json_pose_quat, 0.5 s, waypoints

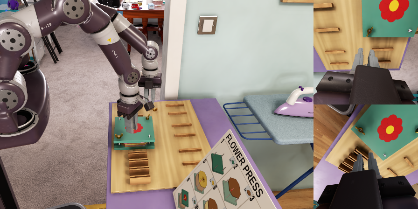R 423 -153 126, 3 -1 -100, 74 67 2, 16. L 548 16 125, 0 -1 -100, -90 43 -1, 16. Base. Camera 225 -924 739, 30 79 -54, 94 -33 4
{"right": {"position": [0.423, -0.153, 0.126], "rotation": [0.016, 0.405, 0.914, 0.002], "gripper": 0.016}, "left": {"position": [0.548, 0.016, 0.125], "rotation": [0.002, 0.535, -0.845, 0.007], "gripper": 0.016}, "base": [0.000, 0.000, 0.000]}

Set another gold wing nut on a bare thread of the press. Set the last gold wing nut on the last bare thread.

{"right": {"position": [0.512, -0.242, 0.130], "rotation": [0.036, 0.689, 0.723, 0.001]}, "left": {"position": [0.589, 0.081, 0.104], "rotation": [0.005, 0.815, -0.579, 0.004]}}
